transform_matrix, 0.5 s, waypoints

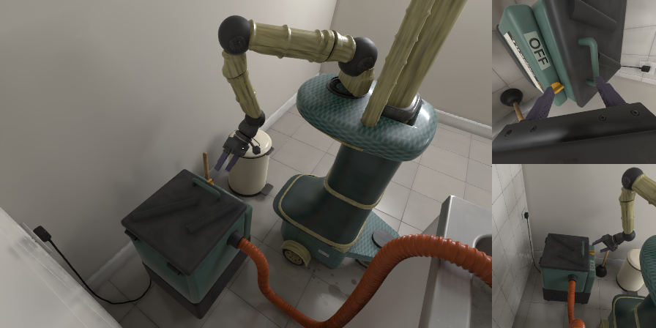R 341 332 594, 16 66 -73, 0 74 67, 78. Camera -111 892 1335, 38 -60 -71, -82 -57 4
matrix: -0.986 -0.001 0.165 0.341 0.109 0.744 0.659 0.332 -0.123 0.668 -0.734 0.594; gripper: 0.078

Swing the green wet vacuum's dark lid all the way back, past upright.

matrix: -0.985 0.004 0.172 0.351 0.119 0.738 0.664 0.390 -0.125 0.674 -0.728 0.523
